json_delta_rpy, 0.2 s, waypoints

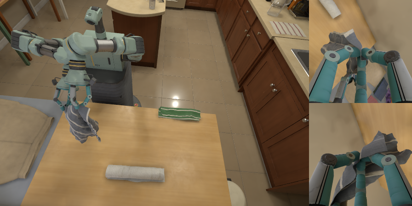R 591 -26 1162, 77 -4 -64, -38 77 -51, 0, tips 0 -9 143, 5 4 143, -6 5 143. L 630 77 1262, 64 0 -77, 77 0 64, 1, tips 0 9 144, 8 -2 143, -8 -2 144. Base. Camera 993 378 1848, -58 2 -82, -7 99 7

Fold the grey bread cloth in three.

{"right": {"position": {"x": -4.8, "y": -7.6, "z": 10.0}, "rotation": {"roll": -5.5, "pitch": 4.4, "yaw": 7.8}, "grip": 0.10, "thumb": {"thumb_x": 0.0, "thumb_y": 17.7, "thumb_z": -11.2}, "index": {"index_x": -22.2, "index_y": -13.2, "index_z": -18.2}, "middle": {"middle_x": 22.5, "middle_y": -13.5, "middle_z": -18.2}}, "left": {"position": {"x": -8.5, "y": 8.3, "z": -2.6}, "rotation": {"roll": 0.0, "pitch": 2.6, "yaw": 0.0}, "grip": 0.11, "thumb": {"thumb_x": 0.0, "thumb_y": -18.0, "thumb_z": -11.5}, "index": {"index_x": -25.3, "index_y": 12.5, "index_z": -19.0}, "middle": {"middle_x": 24.8, "middle_y": 12.0, "middle_z": -19.5}}, "base": {"forward": -0.1, "left": 0.2, "turn_left": 0.0}}
